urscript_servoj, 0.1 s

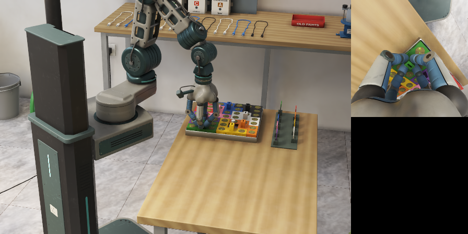R joints -16 90 2 138 -1 40 -108, 294 -199 851, 1 1 -100, 82 57 2, 16, tips 0 -16 157, 14 0 157, 0 18 158, -15 0 157. Torso joints 537. Base. Camera -1010 -1463 1740, 61 66 -43, 73 -68 1
servoj([-0.2774, 1.5706, 0.0431, 2.4044, -0.0183, 0.7040, -1.8833])
rq_move(230)
set_thumb([0.000, -0.016, 0.157])
set_index([0.014, 0.000, 0.157])
set_middle([0.000, 0.018, 0.158])
set_ring([-0.015, 0.000, 0.157])
set_torso([0.537])
set_base([0.000, 0.000, 0.0000])

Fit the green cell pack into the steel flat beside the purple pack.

servoj([-0.2776, 1.5712, 0.0378, 2.4040, -0.0187, 0.7089, -1.8837])
rq_move(251)
set_thumb([0.000, -0.015, 0.156])
set_index([0.011, 0.000, 0.156])
set_middle([0.000, 0.016, 0.156])
set_ring([-0.013, 0.000, 0.155])
set_base([0.000, 0.000, 0.0003])
